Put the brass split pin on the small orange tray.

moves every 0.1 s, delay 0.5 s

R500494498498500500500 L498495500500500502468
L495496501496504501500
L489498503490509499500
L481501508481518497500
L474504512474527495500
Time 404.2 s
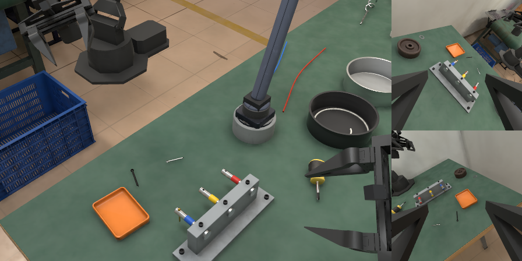C544 R440612415544546422410521462066 L536609329424555535514461591066

L469509517468535494500
L466512520464541493500
L464514522461545494500
L463514523460547495500
L462515523460548497500
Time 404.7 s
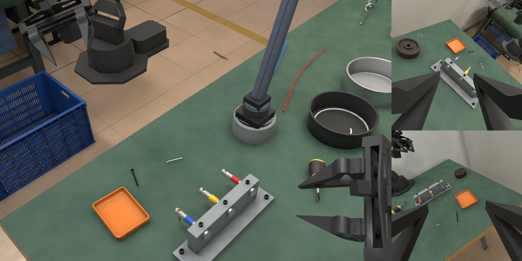C544 R440612415544546422410521462066 L531612332435566538531477592034

L461515523460550498500
L460516524461551499500
L459517525461551500500
L458518526462552501500
L457519528462552502500
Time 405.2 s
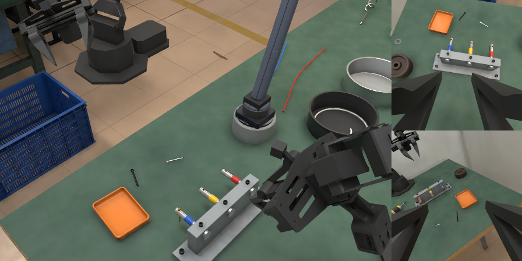C544 R440612415544546422410521462066 L518620340465589529580512559034

L458519528464551503500
L461519527466548504500
L465515524471541504500
L471511520476534505500
L477506515482525504500
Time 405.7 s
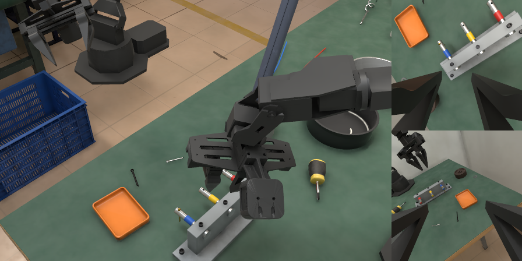C544 R440612415544546422410521462066 L505629349479598501597522490034

L483502511488518504500
L487498507493511504500
hold
hold
L495492503499502503500
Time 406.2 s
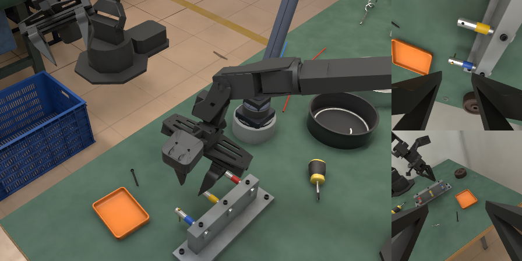C544 R440612415544546422410521462066 L494639357471593476574506433034

hold
L496492504500502502484
L494495501500501502500
L491500495498501501500
L489505491497502500500
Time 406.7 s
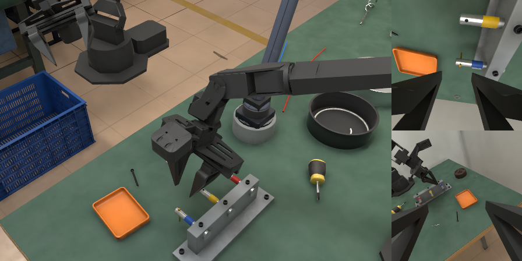C544 R440612415544546422410521462066 L492640358468591474570504429034

L487509489496503500500
L489513489496502500500
L493515491497501500500
L496513493498500500500
L498509494
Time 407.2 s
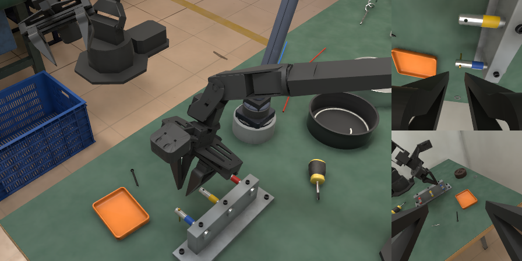C544 R440612415544546422410521462066 L492643357470591472569500427018

L499504495
hold
L498498497
hold
L498498497501499501482
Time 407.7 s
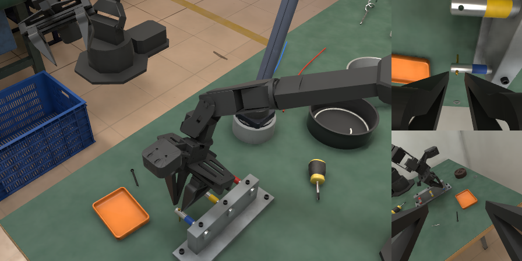C544 R440612415544545422410521462066 L490650354471591469567496426018

hold
hold
hold
hold
L498494497
L495488499500499501500
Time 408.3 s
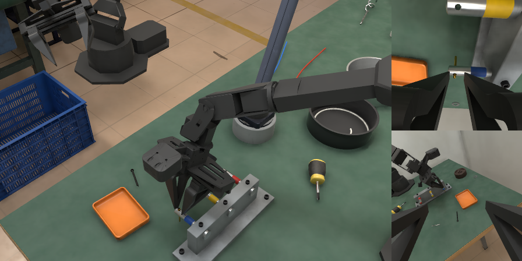C544 R440612415544545422410521462066 L490650355471591470567497426003

L493477499
L492463499501499503500
L492454499
L492450499502499506500
L491449500502500506500
L489452501501500506500
L479463505499503506500
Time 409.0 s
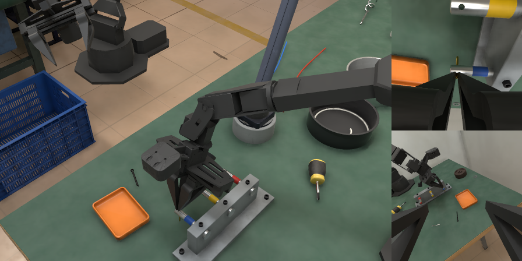C544 R440612415544545422410521462066 L490649354472591469568496426003

L466477509497506507500
L453493511496509508500
L445507510495509507500
L442512510496508507500
L441514509496507507500
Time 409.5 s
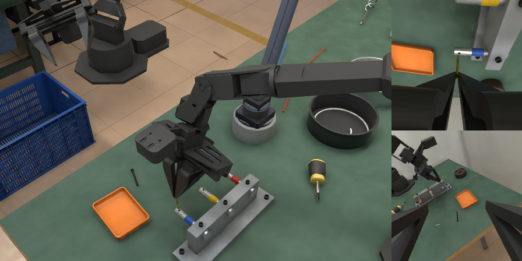C544 R440612415544545422410521462066 L488637355472591469568496427003

L445515507497506507500
L451514506497505507500
L461510505497505506500
L470504504
L479498503
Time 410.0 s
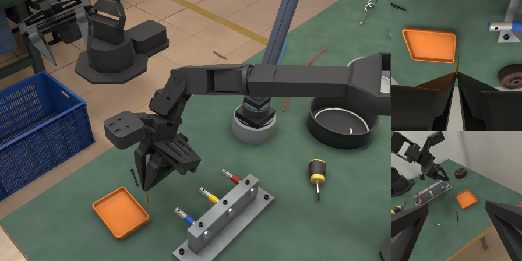C544 R440612415544545422410521462066 L471641358464587467560495420003

L486492501500501504500
hold
hold
L494487499500501504508
L497494501500501503500
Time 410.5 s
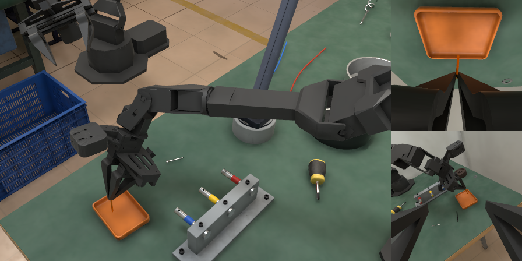C544 R440612415544545422410521462066 L456651361458584466555494417003

L500500504
L505498507501500503500
L507492510501501504500
L508488514
L509486515502501505500
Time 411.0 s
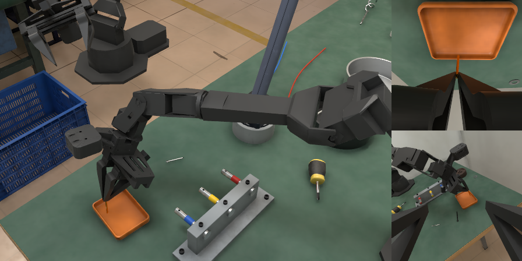C544 R440612415544545422410521462066 L455651361458584466555494417003

L509490515502501505500
L508495513
L506503509501501503500
L504508506500501501500
L502505504
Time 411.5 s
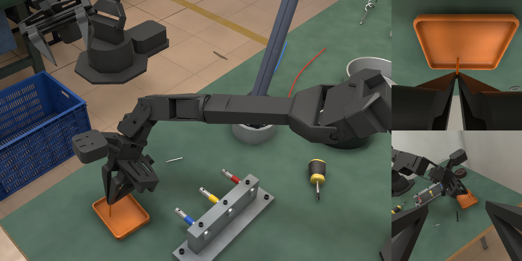C544 R440612415544545422410521462066 L458655363457584466555494416003

L501503503
hold
hold
L499495502
hold
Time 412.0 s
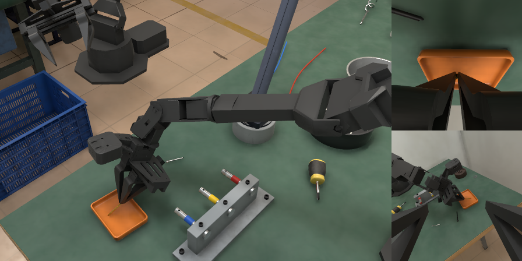C544 R440612415544545422410521462066 L462660366457584467554494416003

L499494502500500502510
hold
hold
hold
L498491503
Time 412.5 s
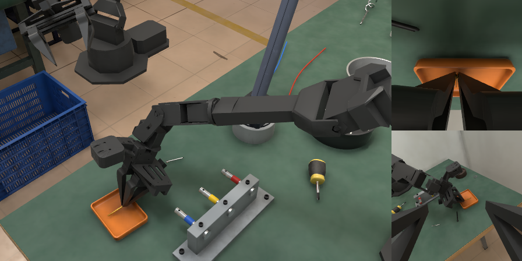C544 R440612415544545422410521462066 L462663366457584467554494416003

L499481504501501502500
L500468506502501503517
L500453509502501504500
L500436512503501506531
L502427514503501507500
L503425515
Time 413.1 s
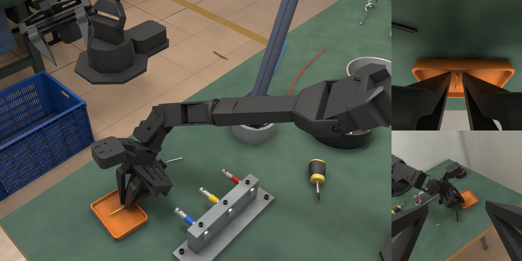C544 R440612415544545422410521462066 L463663366458584466554493416013

L505433513
L504444511
L502456508
hold
hold
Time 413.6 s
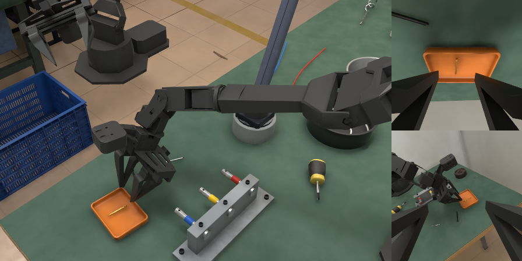C544 R440612415544545422410521462066 L465651368457584467554494416045

hold
hold
hold
hold
hold
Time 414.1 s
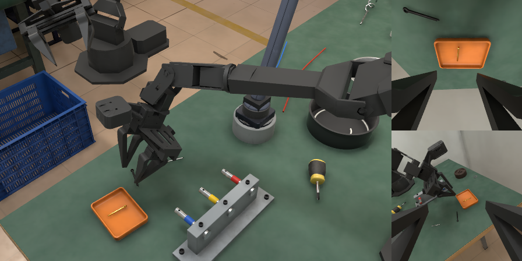C544 R440612415544545422410521462066 L467643370457584467554494416045

hold
hold
hold
hold
hold
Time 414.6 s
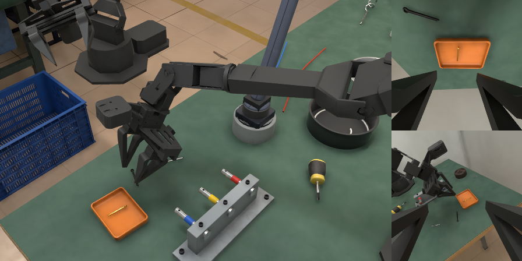C544 R440612415544545422410521462066 L467643370457584467554494416045

hold
hold
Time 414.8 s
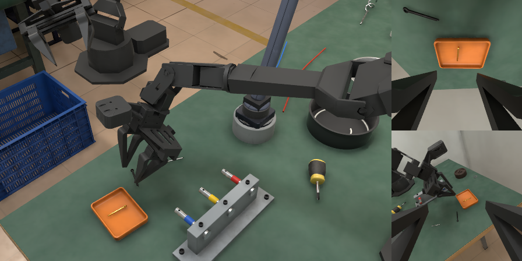C544 R440612415544545422410521462066 L467643370457584467554494416045

hold
hold
hold
hold
hold
hold
hold
hold
hold
hold
hold
hold
hold
hold
hold
hold
hold
hold
hold
hold
hold
hold
hold
hold
hold
hold
hold
hold
hold
hold
hold
hold
hold
hold
hold
hold
hold
hold
hold
hold
hold
hold
hold
hold
hold
hold
hold
hold
hold
hold
hold
hold
hold
hold
hold
hold
hold
hold
hold
hold
hold
hold
hold
hold
hold
hold
hold
hold
R499495499
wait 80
done
